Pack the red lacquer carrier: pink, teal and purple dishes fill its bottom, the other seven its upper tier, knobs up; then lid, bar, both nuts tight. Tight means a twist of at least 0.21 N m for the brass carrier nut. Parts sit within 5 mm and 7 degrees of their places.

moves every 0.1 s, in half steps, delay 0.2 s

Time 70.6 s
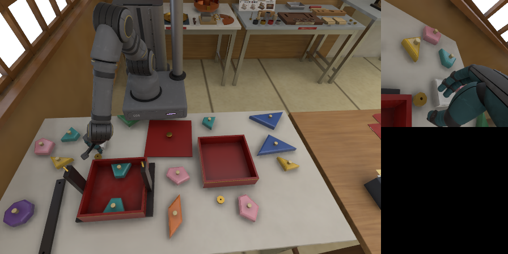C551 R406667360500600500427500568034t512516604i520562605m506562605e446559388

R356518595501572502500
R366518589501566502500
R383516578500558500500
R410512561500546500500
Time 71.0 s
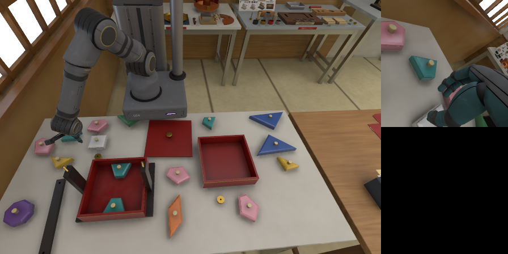C551 R385669374500600500457500590034t512516604i520562605m506562605e436563386

R437510544500532500500
R463506525501518502500
hold
hold
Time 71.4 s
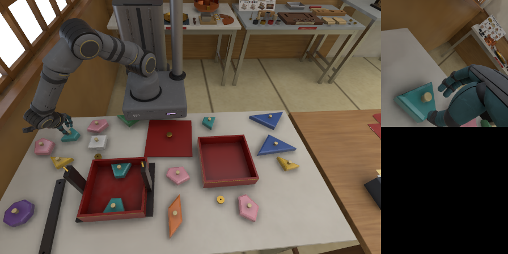C551 R368672385501600500485500599034t512516604i520562605m506562605e424569385

hold
R502500499498500501500
hold
hold
hold
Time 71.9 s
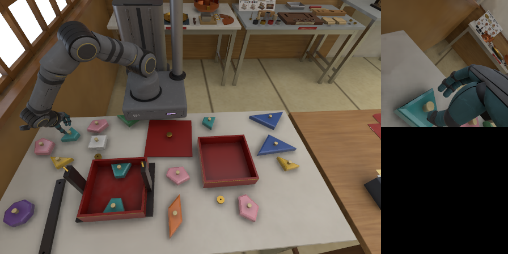C551 R366672387500600500488500599034t512516604i520562605m506562605e423570385

R499518498t500505500i500495500m500496500e488510500
R499536498
R499542498t500505500i500495500m500496500
R501534497t500504500i500495500m500496500
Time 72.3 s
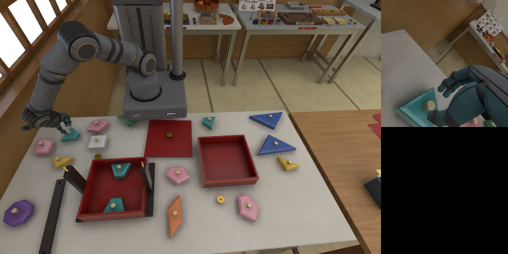C551 R366674387500600500488500599027t512519604i520559605m506559605e422572385

R501520497t500504500i500495500m500496500
Rt500504500i500495500m500496500
Rt500504500i500495500m500496500
Rt500504500i500495500m500496500
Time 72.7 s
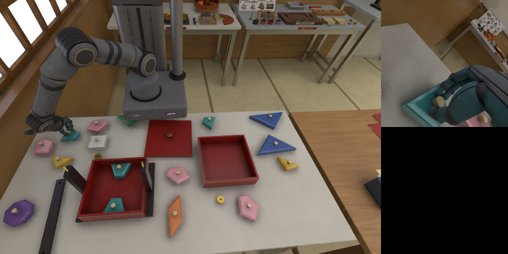C551 R366679386500600500488500599019t513523604i520554605m506555605e420574384

Rt500504500i500495500m500496500
Rt500504500i500494500m500496500
Rt500499500i500499500m500496500
Rt500502499i500498499m500499500
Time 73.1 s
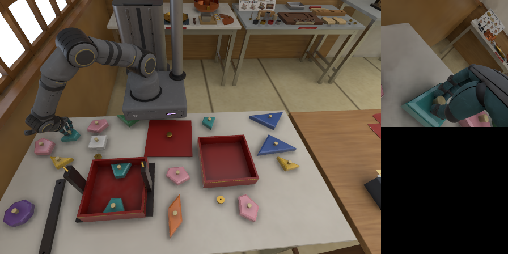C551 R366679386500600500488500599010t513527605i520549606m506551605e420575384

Rt501507498i499497498m500499499
Rt501509498
Rt501507498
Rm499498499
Rt500505499i499496499
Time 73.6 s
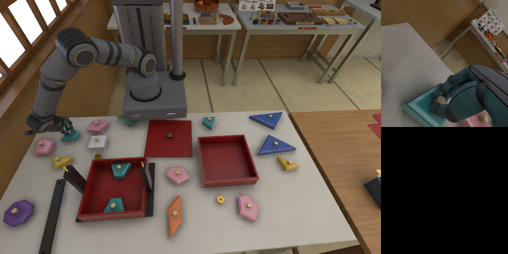C551 R366679386500600500488500599008t513528604i520547605m506550605e420575384

Rm500497499
R503500501
Rt501506498
hold
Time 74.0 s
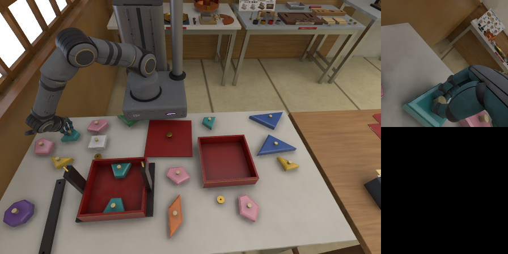C551 R366679386500600500488500599008t513528604i520547605m505550605e420575384

Rt501507498
hold
hold
R499494498
R499488498
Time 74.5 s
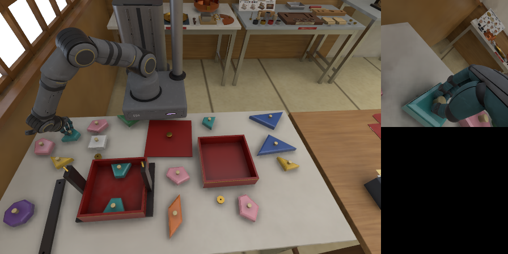C551 R366679387500600500488500599008t513528604i520547605m506550605e420574384

R500468500m499497499
R505448497
R522438481500496500500t501507498
R543438463502490499500
